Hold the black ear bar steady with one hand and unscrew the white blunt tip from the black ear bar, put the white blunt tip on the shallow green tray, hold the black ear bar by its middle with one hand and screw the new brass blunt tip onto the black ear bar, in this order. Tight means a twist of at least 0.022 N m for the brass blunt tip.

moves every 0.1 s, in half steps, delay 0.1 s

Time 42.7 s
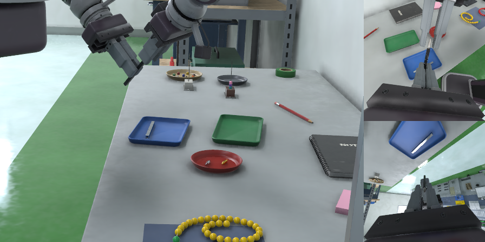C518 R484560543452570554435512425015e481466482 L479571551560570461435514425006e419468551

hold
R499498499496506504500
R499498499476536527500
R499500499455566551500
R499498499444582563500
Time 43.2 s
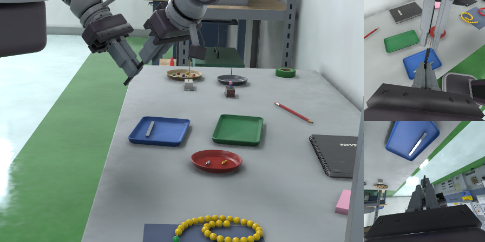C518 R485561543452570554422495437013e482465483 L479571551560570461435514425006e419468551

R499498499443586564500
R499498499442586566500
R497498497443586567500
R499498499443586567500
R499498499442586566500
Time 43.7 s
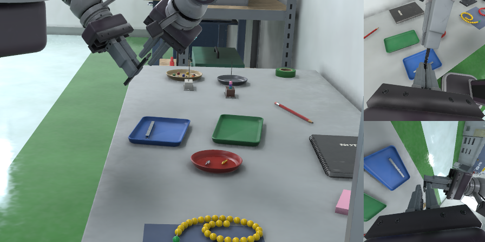C518 R485560543452570554423438512013e484462485 L479571551560570461435514425006e419468551

R499498499442586566500
R497498500442588566500
R499498499443588567500
R499498499443586567500
R499500499443586567500
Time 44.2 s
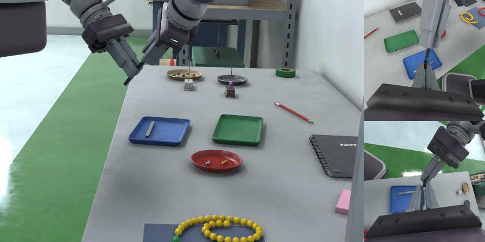C518 R485560543453570554514446583013e487460488 L479571551560570461435514425006e419468551

R499498499442586566500
R499498499442588566500
R497498500442586566500
R497498500443586567500
R499498499443586567500
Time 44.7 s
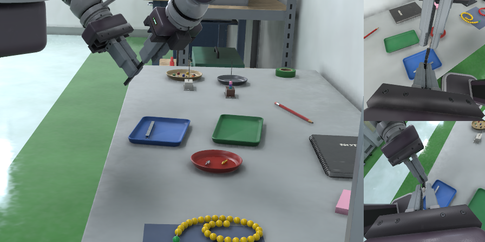C518 R485561543452570553584518551013e489458490 L479571551560570461435514425006e419468551

R499498499442586566500
R497498497442586566500
R497498497442588566500
R499498499442588566500
R499498499442586566500
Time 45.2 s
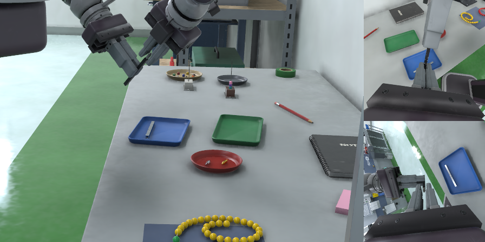C518 R485560543452570554560570462013e491457491 L479571551560570461435514425006e419468551

R499500499442586566500
R499498499442586566500
R497498500446580561500
R499496499466552539500
R500496497487520515500
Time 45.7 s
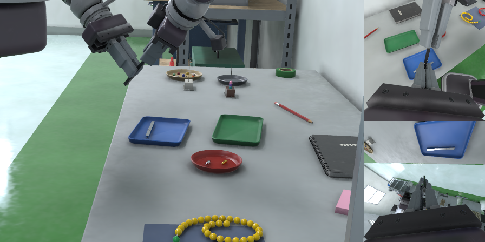C518 R485560543452570553480551416013e491457492 L479571551560570461435514425006e419468551

hold
R499498499500500500500
hold
hold
R499498499500500500487
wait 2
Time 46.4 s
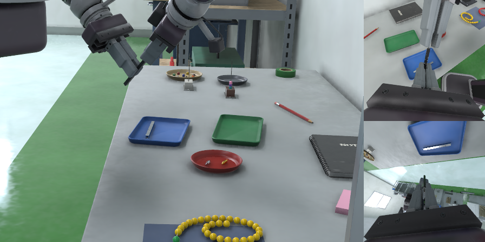C518 R485560543452570553469544415005e492456492 L479571551560570461435514425006e419468551

hold
R499498499513480485500
R499498499536448460500
R499498499552424442500
R499498499558416434500
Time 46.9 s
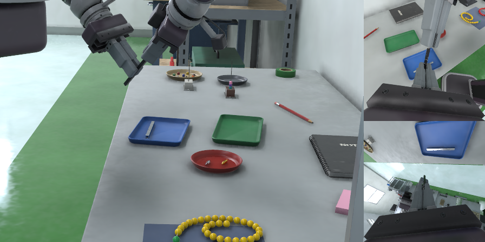C518 R485560543452570553490556418005e492457492 L479571551560570461435514425006e419468551

R499498499558414431500
R499498499557414433500
R499498499557412433500
R499500499558414434500
R499498499558414434500
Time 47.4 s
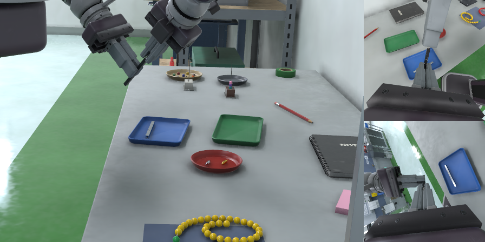C518 R485560543452570553574565480005e490457491 L479571551560570461435514425006e419468551

R499498499560414433500
R499498499560412433500
R499500499558412434500
R499500499557414433500
R499500499557416433500
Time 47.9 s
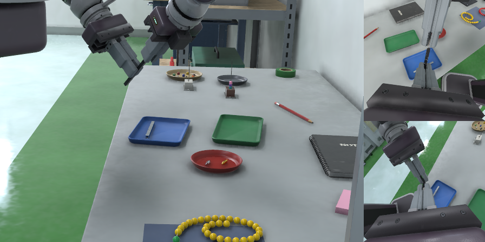C518 R485560543452569553575502566005e489459489 L479571551560570461435514425006e419468551

R499498499558414431500
R499498499560412433500
R499498499558412434500
R500500500557414433500
R500500500557416433500
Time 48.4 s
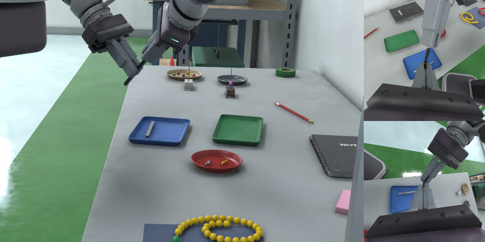C518 R485560543452569553493436577005e487460487 L479571551560570461435514425006e419468551

R499498499558416434500
R499498499560414433500
R499498499558414431500
R500498500558414431500
R500498500557414433500
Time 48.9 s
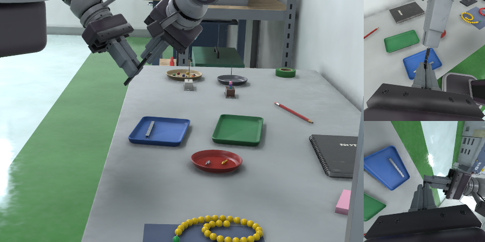C518 R485560543452570554419442502005e484462485 L479571551560570461435514425006e419468551

R499498499560414433500
R499498499558414434500
R499498499546432448500
R499498499524466473500
hold
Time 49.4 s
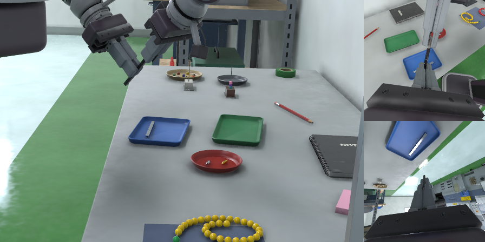C518 R485560543452570553431508428005e481465482 L479571551560570461435514425006e419468551

hold
hold
hold
R499498499500500497510
R499498499500500497508
R497498500500500500500
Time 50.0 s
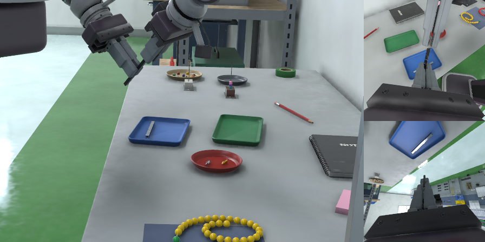C518 R485560543452570554434512426007e481465482 L479571551560570461435514425006e419468551

hold
R499500499487518515500
R499500499466552539500
R499498499448576558500
R499498499445586566500
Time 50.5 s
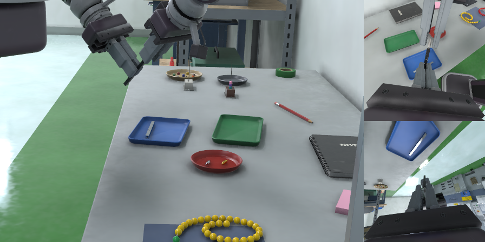C518 R485560543453570553423496437013e482465483 L479571551560570461435514425006e419468551

R499498499443586567500
R497498497442586566500
R499498499442586566500
R499498499442586566500
R499498499443586567500
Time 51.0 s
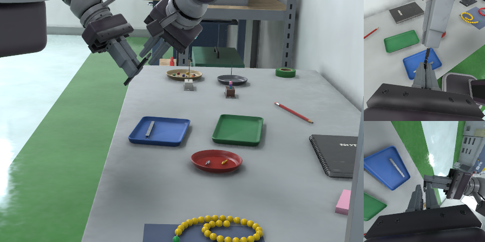C518 R485560543453570553428434522013e484462485 L479571551560570461435514425006e419468551

R497498500443586567500
R497498500442586566500
R499498499442588566500
R499498499442588566500
R497500497443586567500
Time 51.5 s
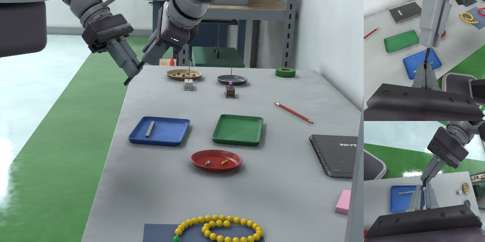C518 R485560543453570553514446583013e487460488 L479571551560570461435514425006e419468551

R499498499443586567500
R499498499442586566500
R499498499442586566500
R497498500442588566500
R499498499442588566500
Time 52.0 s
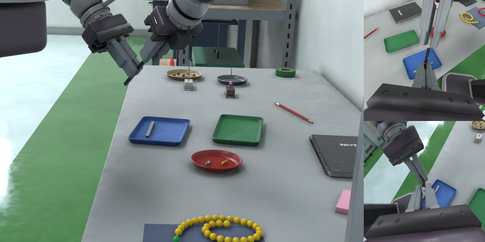C518 R485560543452570553584518551013e489458490 L479571551560570461435514425006e419468551

R499498499442586566500
R497500497443586567500
R497498500442588566500
R499498499443586564500
R499498499442586566500
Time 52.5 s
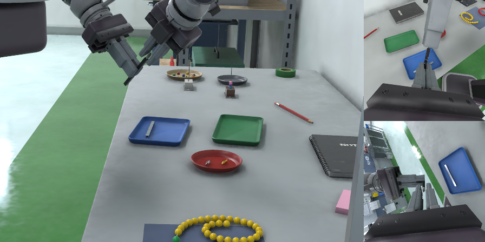C518 R485560543452570553567568471013e491457491 L479571551560570461435514425006e419468551

R499498499442586566500
R499498499442586566500
R499498499455568551500
R499498499477536525500
R497498500493510507500
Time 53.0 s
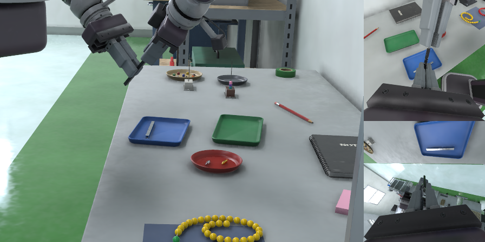C518 R485560543452570553475547416013e492456492 L479571551560570461435514425006e419468551

hold
hold
hold
R497500497500500500487
hold
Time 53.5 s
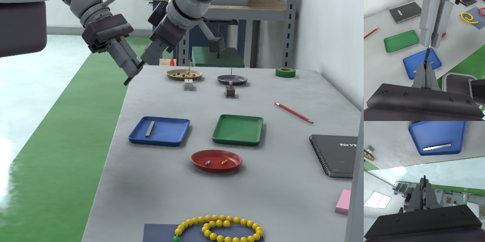C518 R485560543452570553469544415013e491456492 L479571551560570461435514425006e419468551

hold
R499498499
R499498499513480485500
R499498499536448460500
R499498499552424442500
